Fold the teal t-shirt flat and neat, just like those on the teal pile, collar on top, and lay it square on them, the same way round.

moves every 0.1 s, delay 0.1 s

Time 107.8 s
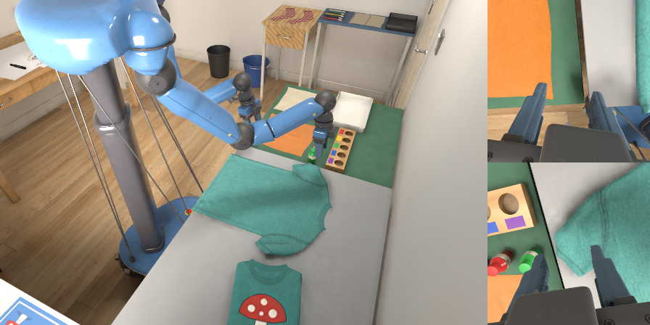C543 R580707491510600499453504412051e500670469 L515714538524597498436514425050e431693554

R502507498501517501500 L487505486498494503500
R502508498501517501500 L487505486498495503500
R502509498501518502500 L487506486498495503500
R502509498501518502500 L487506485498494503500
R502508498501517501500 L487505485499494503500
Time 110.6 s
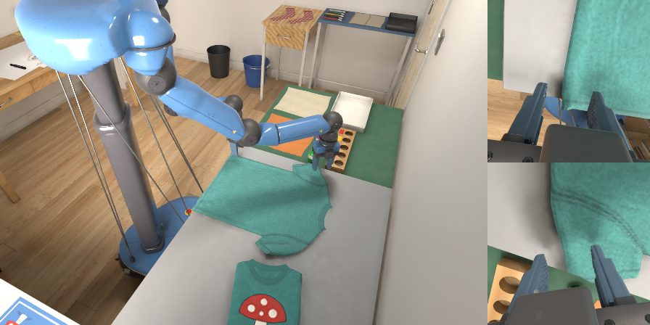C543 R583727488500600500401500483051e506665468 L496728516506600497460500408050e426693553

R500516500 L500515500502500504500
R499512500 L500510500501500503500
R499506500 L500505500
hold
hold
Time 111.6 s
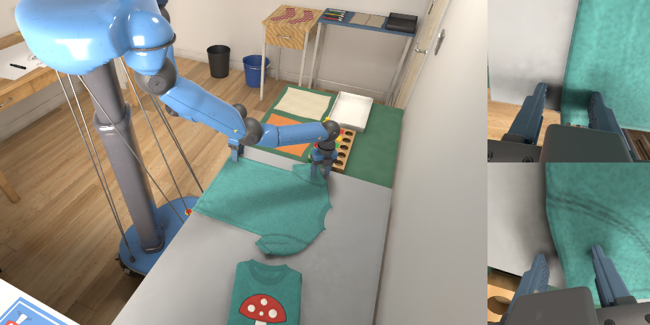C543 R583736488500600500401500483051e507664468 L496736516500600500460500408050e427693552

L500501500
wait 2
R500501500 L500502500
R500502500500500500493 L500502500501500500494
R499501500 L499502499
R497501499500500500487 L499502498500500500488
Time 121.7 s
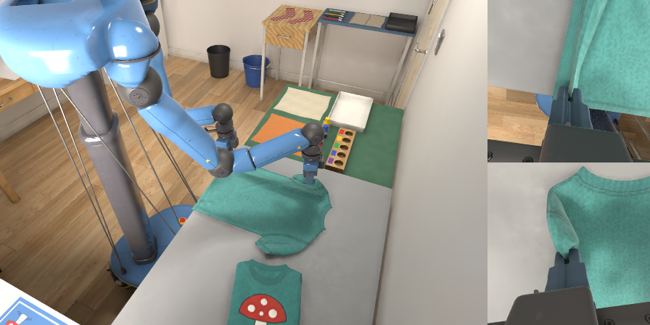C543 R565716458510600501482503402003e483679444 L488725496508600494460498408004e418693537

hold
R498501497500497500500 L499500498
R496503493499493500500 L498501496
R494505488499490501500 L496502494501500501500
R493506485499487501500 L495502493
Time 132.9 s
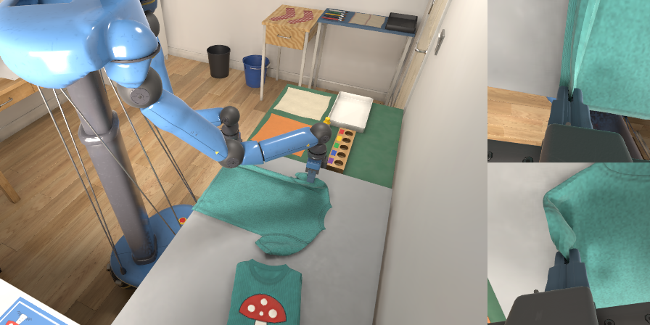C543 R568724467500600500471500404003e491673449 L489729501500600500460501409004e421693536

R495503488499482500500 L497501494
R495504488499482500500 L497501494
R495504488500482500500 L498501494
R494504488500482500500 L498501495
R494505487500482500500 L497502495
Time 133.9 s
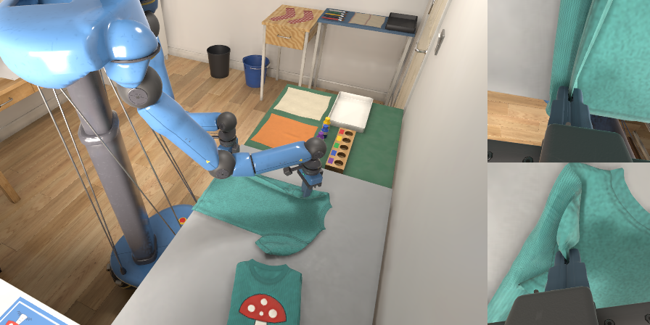C543 R562730453500600500539500408003e484679442 L487732494500600500460500409004e421693535

R498503496499495500500 L499501498
R500501499500498500500
hold
R500499500
hold
hold
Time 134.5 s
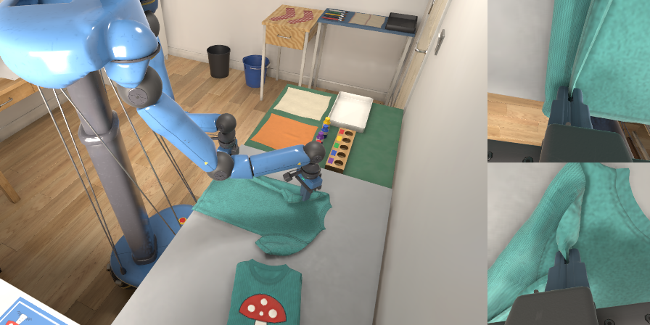C543 R562731451500600500548500412003e483680442 L486732493500600500460500409004e421693535

R498501498500498500500 L499500499
R497501496500497500500 L499501498
R497501495500497500500 L499501497
R496502495500496500500 L499501497
R496502495500496500500 L498501497
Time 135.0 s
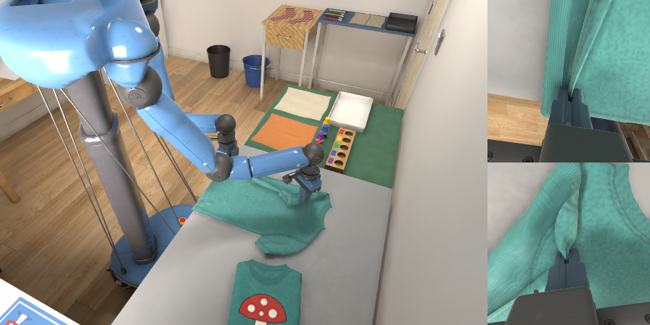C543 R560732450500600500552500414003e482680441 L486733492500600500460500408004e421693535

R496502495500496500500
L499500499
hold
hold
hold
R501499496500500500511 L499500497500500500511
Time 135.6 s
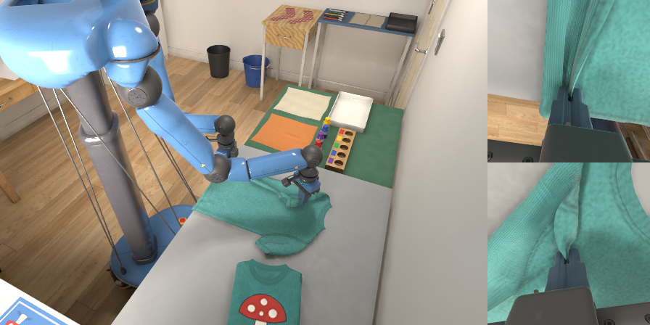C543 R559733448500600500555500417003e480681440 L486733492500600500460500409004e421693535

R502499493500500500524 L497499494500500500523
R503499492 L496499492
R503499493500500500528 L497499492500499500528
R503499493 L497499493
R503500493500500500523 L496499493499500500517
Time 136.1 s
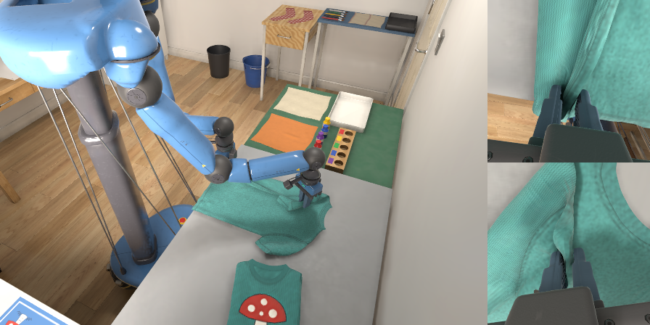C543 R561732444500600500555500416021e481681439 L484733488500600501460501408027e421693534

R502500492 L496500493
R502499492500500500504 L497500493500500500504
R503499493 L497499492
R503499493 L497499492
R503499492 L497499493
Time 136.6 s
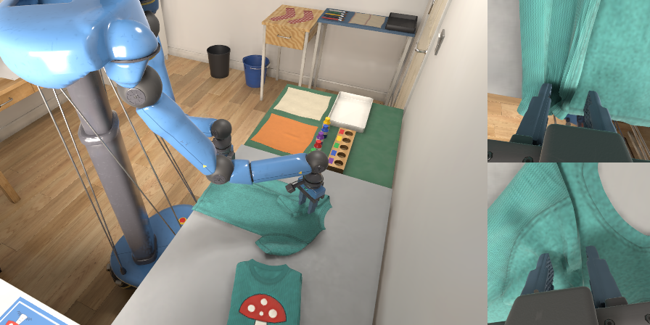C543 R562732440499600500555501416040e483680437 L482733484500600500460500408040e422693533

R503499492 L496499493
R503499493 L496499493
R502499493 L497499493
R502498493 L497499493
R503498493 L497498493
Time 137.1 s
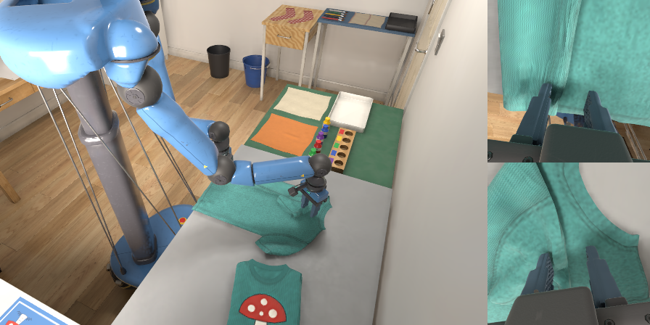C543 R564732436500600500555500416040e484679436 L481732480500600500460500408040e422693532

L498499496
hold
hold
hold
hold
R497493501500501498500 L501495500499500499500
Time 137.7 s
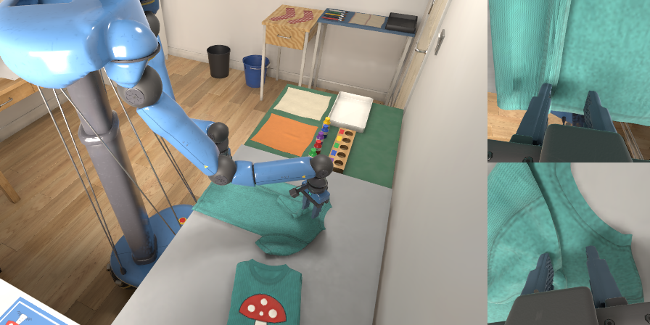C543 R564731435500600500555500416040e485679435 L480732479500600500460500408040e423692531

R494486503500502497500 L501491501498500497500
R490479505500503496500 L502486502497500495500
R488473506500505494500 L503482502496500494500
R487471507500505494500 L503481502496500494500
R487472507500505495500 L503483501496500494500
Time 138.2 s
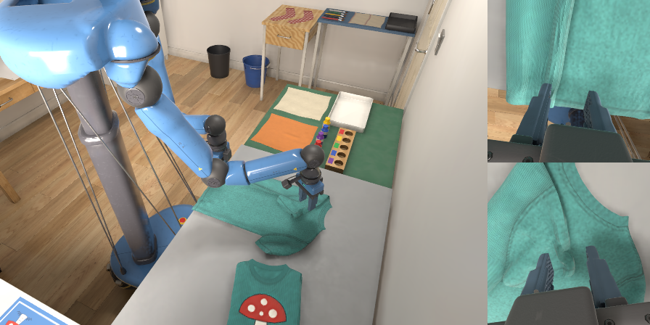C543 R560721437508600500550496413040e479682436 L481725479508600495460498408040e421693533

R490478505500504496500 L503486501497500495500
R493485504500503497500 L502490501498500497500
R497492502 L501495500
L501498500
hold
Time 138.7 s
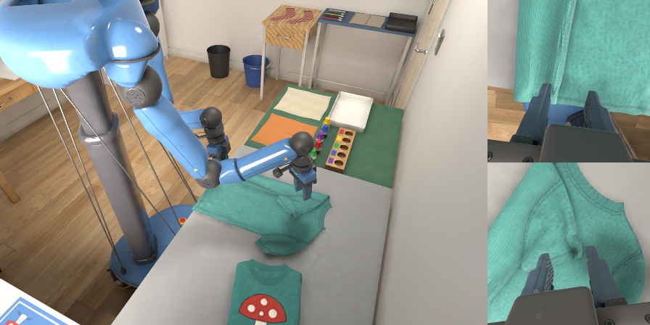C543 R556712439514599499544493411040e474685437 L482719480514599491460497408040e419693534

hold
hold
B500501496
B500502488
B500503478
B500504469
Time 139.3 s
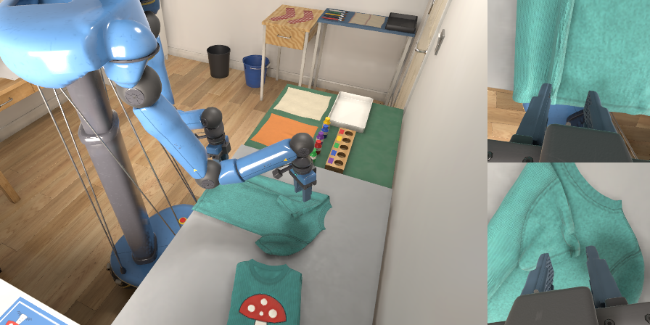C543 R555712437514599499543493410040e473685436 L482719479514599490459497409040e420693534

B499506462
B499507455
B500508447
B500509440
B500510435
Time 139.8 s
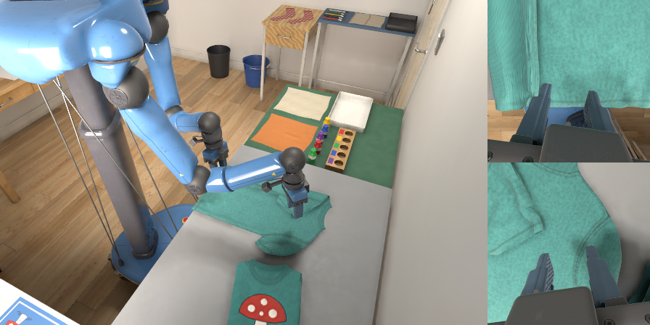C543 R545712417513599497528493404040e464685429 L480719470512599488445497417040e427693534

B499510431
B500511427
B500512424
B500512421
B499512420
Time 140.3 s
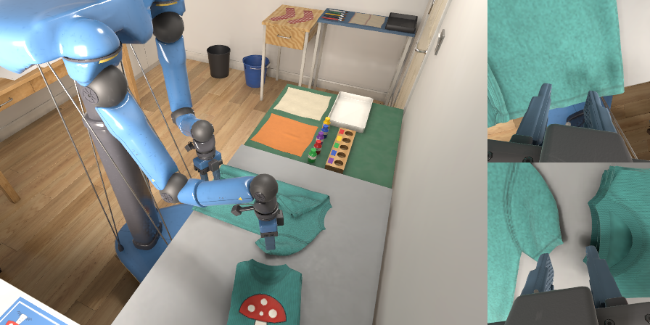C543 R520712387512599494501493400040e446685421 L472719455509599486424497435040e439693532

B499512421
B500512422
B500511423
B500511426
B500510430
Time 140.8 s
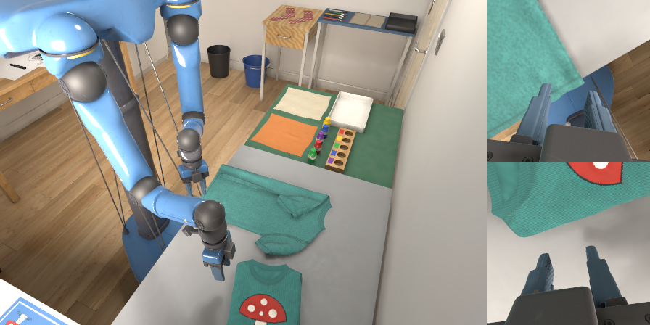C543 R484712363510599490471493405040e424685417 L459719443504599484408497461040e451693526

B500510434
B499509440
B499508447
B500507454
B500506461
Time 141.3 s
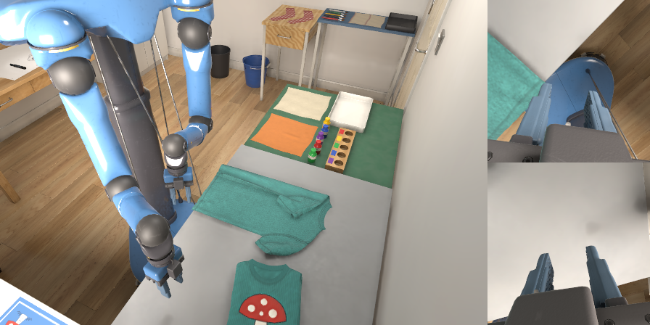C543 R451712352507599488448493415040e406685420 L446719436500599483401497485040e459693518

L500500500 B500504469
B500503477
B500502486
hold
hold
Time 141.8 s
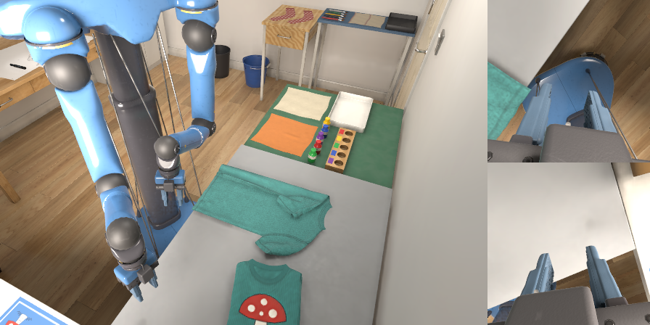C543 R436712350506599487439493421040e398685422 L440719434498599483400497496040e462693514

hold
hold
R501500505500499500500 L509499498500496500500
R502501511500499499503 L519498495500492501503
R504503518500498499500 L528498492500488501500
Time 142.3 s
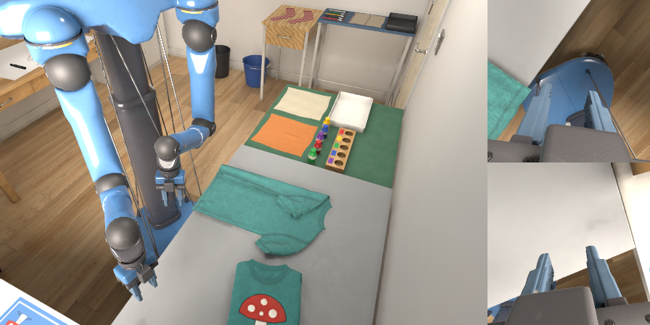C543 R436712351506599487440493420040e398685423 L442719433498599483400497493040e462693514

R506503522500497499500 L536497490501484501500
R506503524500497499500 L539497489501482501500
R506503524500497499500 L538497488500482501500
R506503524500497499500 L537498489500482501500
R506503524500497499503 L537498489500482501504
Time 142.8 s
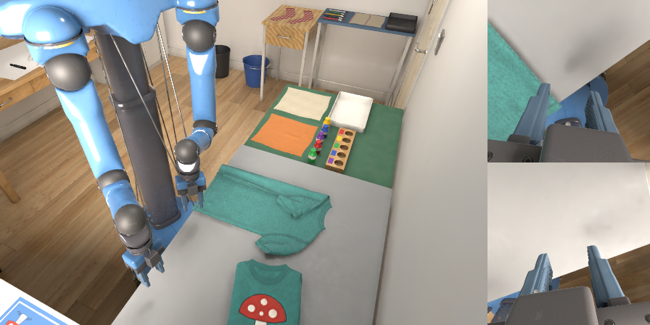C543 R439714362508599487444494418043e396689431 L461718428500599484407494464043e464693510

R507503525500497499500 L536498489500482501500
R507503525500497499500 L535498489501482501500
R507503525500497499500 L534498489501483500500
R507504525500497499503 L533499489500483500500
R507504525500497499500 L532499490500482501500
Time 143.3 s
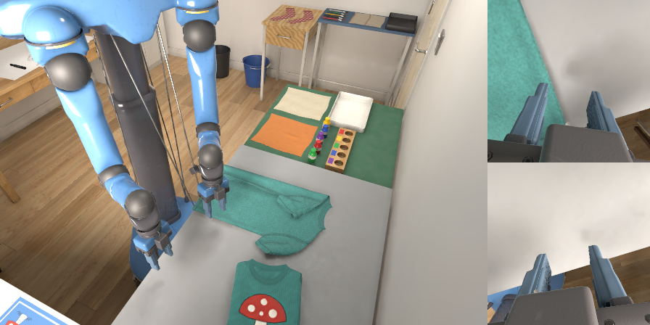C543 R443715376511599487448495415046e392691441 L481717422503599486425493435047e468691503

R508503525500498499500 L532499490500482501503
R509503526501498499500 L531499490500483501500
R509503526501498500500 L530500490500483501500
R508503526501498500500 L529500489501482501500
R508503527502498500500 L529500489501482502500
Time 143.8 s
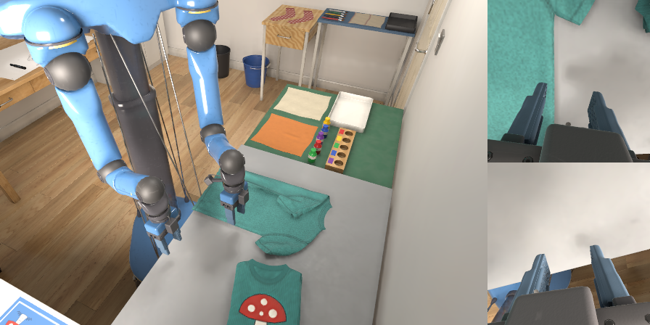C543 R447717391512599488452495412049e388693449 L499717416505599488451492413050e473688494

R509503527 L528500489500483502500
R509503527501499500500 L527501489500483501500
R509504527502498500500 L527501488500483501500
R509503527502498500500 L526500487500482502500
R509503528 L525501486500482502500
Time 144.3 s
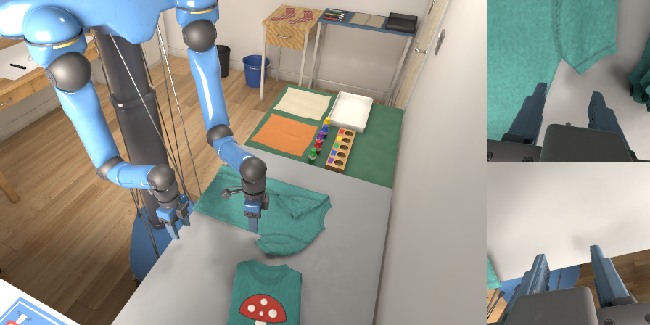C543 R452719406512599491455497411049e385693453 L514718410505599491483492402050e481683485

R509503528501499500500 L524502487500483501500
R509503528502498500500 L524502487501483501500
R509503528502498500500 L523501486501483502500
R510503528502498500500 L523501486500483502500
R510504529 L522502486500482501500
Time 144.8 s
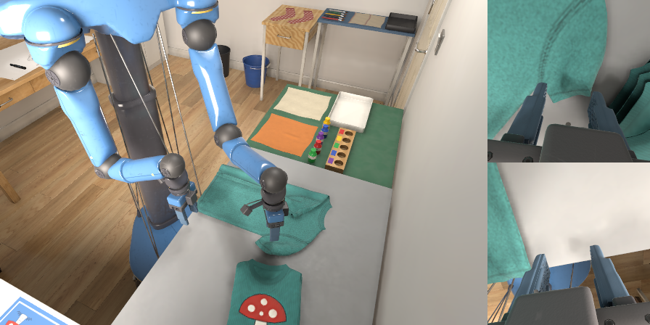C543 R457721421512599493457499410049e383694456 L528719402504600494518493402050e489676475

R509504530502499500500 L521503486500482501500
R509503529502498500500 L520503486500483501500
R508502523 L515502488500487501500
R505501516 L510501492500491501500
R502500508 L505501496500495501500
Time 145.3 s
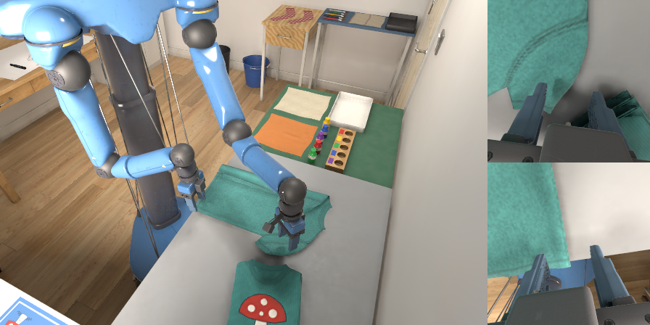C543 R462723437512599496460501408049e382694456 L539720395503600496548495412050e497665466

R501500503 L501500499499498500500
hold
hold
R499504499501500501500 L499504501501502500500
R499508499501500503500 L499510501501503500500
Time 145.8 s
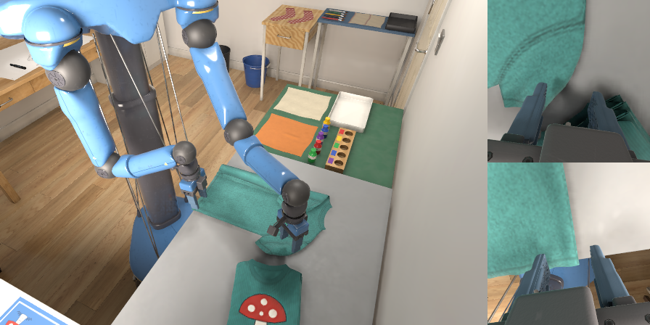C543 R463723439512599496460501408049e383694456 L541721394503600495552495415050e498664466

R500512500501500505500 L499515500502504501500
R500515501502500505500 L499518500502506501500
R499514501502500505500 L499517500502507501500
R499512501501500506500 L499515501502506501500
R499511500501500504500 L499512501501503501500
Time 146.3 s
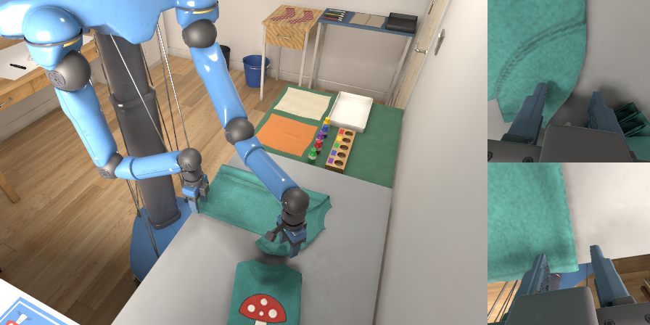C543 R462730439504600499460501409049e385693456 L540729394501600499544499410050e499661463

R499510500 L499511500
R500508500 L500510500
R500507501 L500508500
R500505501 L500505500
R500503500 L500503500
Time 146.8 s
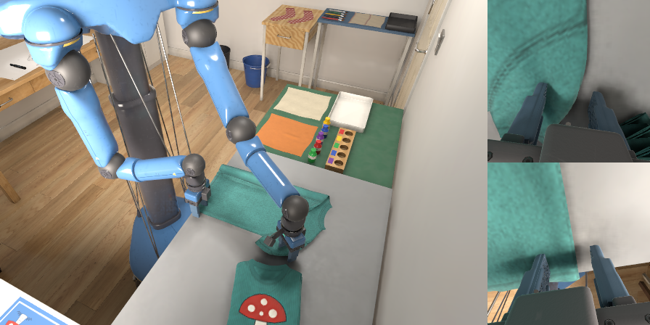C543 R462735439500600500460500409049e386693456 L540735394500600500542500409050e501658462

hold
hold
R500501500 L500502500
R500502500500500500494 L500503501500500500494
R500501501 L499502502
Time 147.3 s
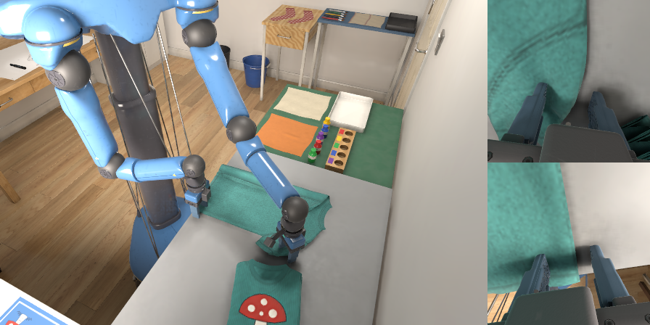C543 R462736439500600500460500409049e386693456 L540736394500600500542500409050e501658461

R501501503500500500488 L499502503500500500487
R502501504 L499502504
R501501503500500500486 L499502504500500500493
R501501502 L498502504
R501501503500500501493 L498502504500500500494
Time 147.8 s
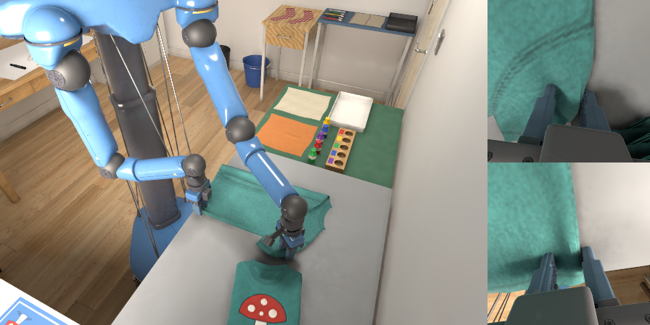C543 R463736440501600500460501408032e386693456 L539736396500600500542500409031e500660463

R501501503 L498502504
R501501503499500500494 L499502504500500500494
R502501504 L499502504
R502502504500500500494 L498502504501500500493
R501502503 L498502504
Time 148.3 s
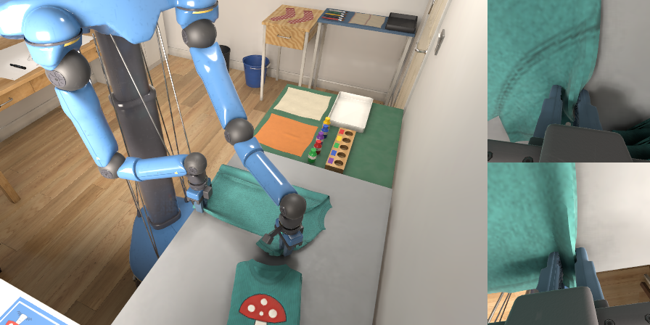C543 R463736442500600500460500408018e386693456 L538736397500600499542500409019e499663465

R501501503500500501496 L499502503500500500496
R501501503 L499502504
R501502502 L499502504
R501501502 L499502503
hold
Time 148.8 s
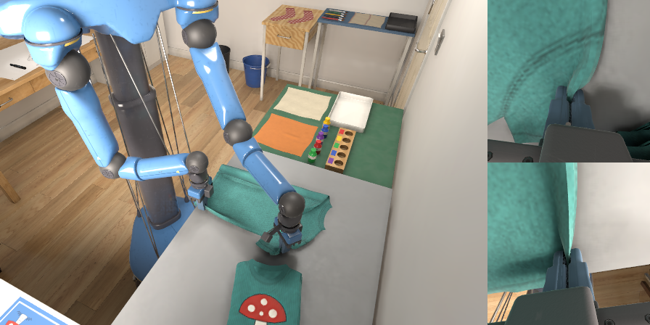C543 R464736444500600500460500409007e387693456 L538736399500600500542500409007e498665467

hold
R500501500500500500495 L499502501500500500495
hold
hold
L500502501
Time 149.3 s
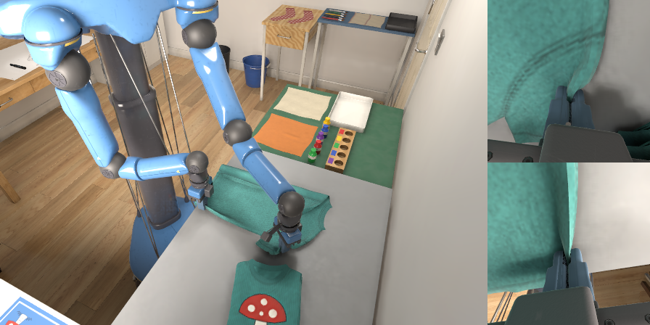C543 R464736444500600500460500409006e387693456 L538736399500600499542499409007e498666467

hold
hold
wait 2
R500499500 L500498501501502500500
R501496501 L501494502501504500500
R502493503 L502489504500507500500
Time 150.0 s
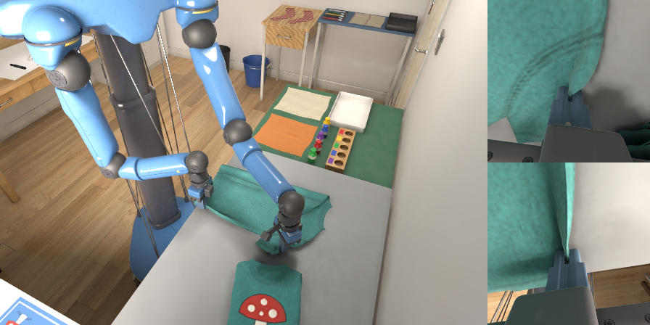C543 R464736444500600500460500409003e387693456 L538735399500600500540500408004e498666467

R502491504 L502486506500510500500
R501492504 L503486508500513500500
R502493505 L504487510500516500500
R502494506 L504489511500518500500
R502496506 L505491511500518500500
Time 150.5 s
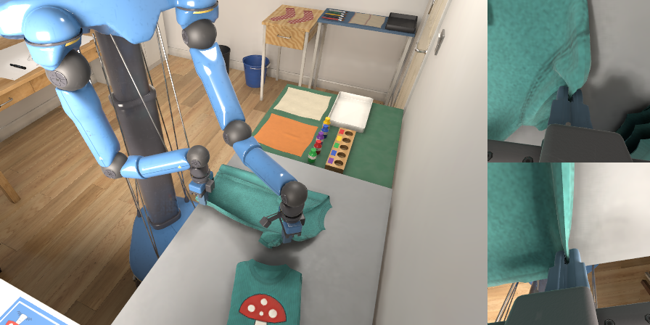C543 R465732446500600500460500409003e388693456 L539728403500600500517500401004e497669471

R503497506 L506492512500517500500
R503497506 L506494513500517500500
R503497507 L506495513500517500500
R503497507 L506496513500517500500
R503498507 L506497513500517500500
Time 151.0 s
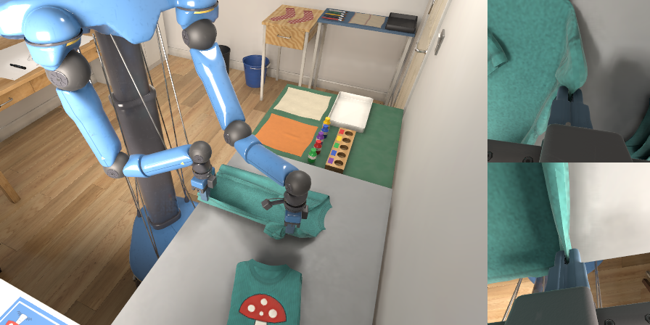C543 R467730450500600500460500408003e390693456 L543725410500600500483500401004e497672476

R503498507 L506497514500517500500
R503499507 L506498514500517500500
R503500507 L506499514501517500500
R502500506 L505499514501518500500
R502500506 L506500513500518500500
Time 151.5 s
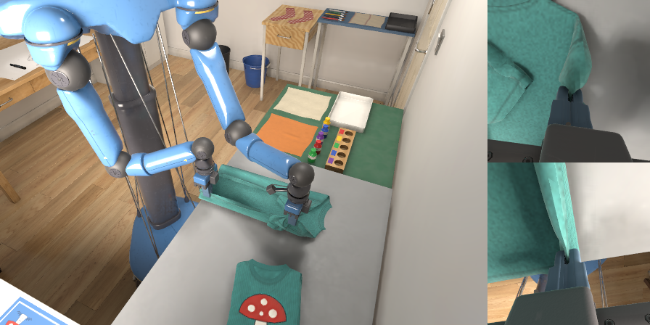C543 R469730454500600500460500409003e392693457 L546724418500600500452500412004e498675480

R502500506 L506502513500517500500
R502501505 L505502513500517499500
R502501505 L505502514500517499500
R502501505 L505503514500517500500
R503502505 L506504513500517500500
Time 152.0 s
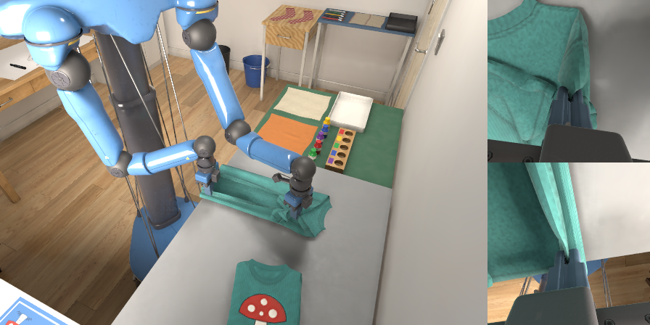C543 R470730457500600500460500409003e393693457 L549725426500600500426500433004e497678485

R503503506 L506505513500517500500
R502503506 L506507514500517500500
R502504506 L505508513500516500500
R502503505 L504506511500513500500
R501502503 L503505508500510500500
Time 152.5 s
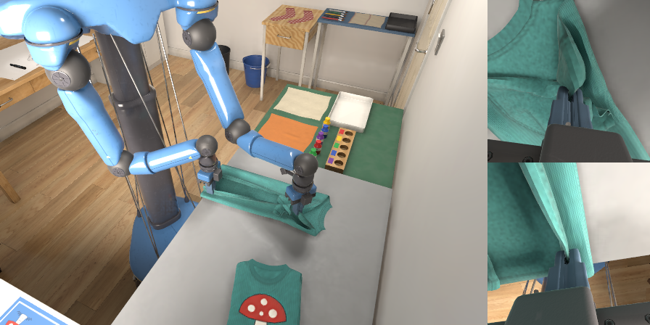C543 R471732460500600500460500409003e394693457 L552728433500600500409500459004e497680490

hold
R500501500
L500500500
hold
hold
R501500503502500499500 L500501500
